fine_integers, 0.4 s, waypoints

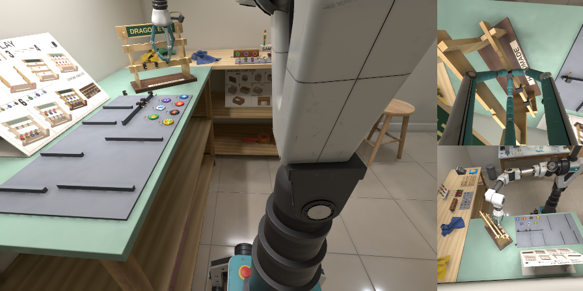R 465 -734 943, 12 -18 -98, 41 90 -12, 13, tips 0 -13 199, 10 5 199, -12 7 199. Base. Camera 118 256 1143, 10 -81 -58, -99 -9 -5
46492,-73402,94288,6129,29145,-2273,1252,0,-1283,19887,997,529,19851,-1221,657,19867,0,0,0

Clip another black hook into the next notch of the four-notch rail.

46509,-73452,94058,6134,29177,-2285,1297,0,-1377,19884,1089,530,19843,-1323,665,19853,4,5,3
